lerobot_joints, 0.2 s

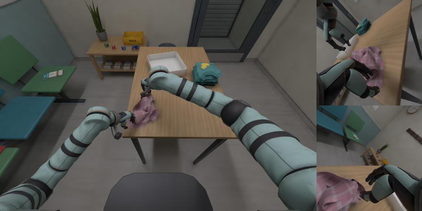R joints 66 19 -55 82 57 -77 59, 556 62 935, 7 2 -100, 85 53 7, 26, tips 13 21 104, 18 59 105, 4 60 105. L joints 15 32 -24 124 58 -93 38, 404 149 862, 0 0 -100, -84 54 0, 30, tips 13 -18 104, 18 -60 105, 3 -61 105. Torso joints 280. Base. Head 0 48. Camera 117 1 1399, 60 0 -80, 0 -100 0
{"right_j1.pos": 65.8, "right_j2.pos": 18.8, "right_j3.pos": -54.9, "right_j4.pos": 81.8, "right_j5.pos": 57.3, "right_j6.pos": -77.5, "right_j7.pos": 59.1, "right_grip.pos": 32, "right_thumb_x.pos": 12.5, "right_thumb_y.pos": 20.7, "right_thumb_z.pos": 104.1, "right_index_x.pos": 17.6, "right_index_y.pos": 59.1, "right_index_z.pos": 105.1, "right_middle_x.pos": 3.6, "right_middle_y.pos": 59.6, "right_middle_z.pos": 105.2, "left_j1.pos": 14.7, "left_j2.pos": 32.3, "left_j3.pos": -23.8, "left_j4.pos": 124.0, "left_j5.pos": 57.6, "left_j6.pos": -92.7, "left_j7.pos": 38.0, "left_grip.pos": 37, "left_thumb_x.pos": 12.8, "left_thumb_y.pos": -18.0, "left_thumb_z.pos": 104.1, "left_index_x.pos": 18.1, "left_index_y.pos": -60.1, "left_index_z.pos": 105.3, "left_middle_x.pos": 3.4, "left_middle_y.pos": -60.7, "left_middle_z.pos": 104.9, "t1.pos": 279.7, "forward.pos": 0.0, "left.pos": 0.0, "turn_left.pos": 0.0, "pan.pos": 0.1, "tilt.pos": 47.9}

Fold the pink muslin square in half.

{"right_j1.pos": 66.2, "right_j2.pos": 16.0, "right_j3.pos": -54.4, "right_j4.pos": 80.2, "right_j5.pos": 56.5, "right_j6.pos": -84.7, "right_j7.pos": 70.0, "right_grip.pos": 34, "right_thumb_x.pos": 12.6, "right_thumb_y.pos": 19.4, "right_thumb_z.pos": 104.3, "right_index_x.pos": 17.5, "right_index_y.pos": 59.3, "right_index_z.pos": 104.8, "right_middle_x.pos": 3.7, "right_middle_y.pos": 59.6, "right_middle_z.pos": 105.3, "left_j1.pos": 14.5, "left_j2.pos": 32.1, "left_j3.pos": -23.9, "left_j4.pos": 123.7, "left_j5.pos": 57.1, "left_j6.pos": -92.2, "left_j7.pos": 37.7, "left_grip.pos": 37, "left_thumb_x.pos": 12.9, "left_thumb_y.pos": -17.7, "left_thumb_z.pos": 104.2, "left_index_x.pos": 18.2, "left_index_y.pos": -60.1, "left_index_z.pos": 105.3, "left_middle_x.pos": 3.3, "left_middle_y.pos": -60.7, "left_middle_z.pos": 105.0, "t1.pos": 279.7, "forward.pos": 0.0, "left.pos": 0.0, "turn_left.pos": 0.0, "pan.pos": 0.1, "tilt.pos": 47.9}
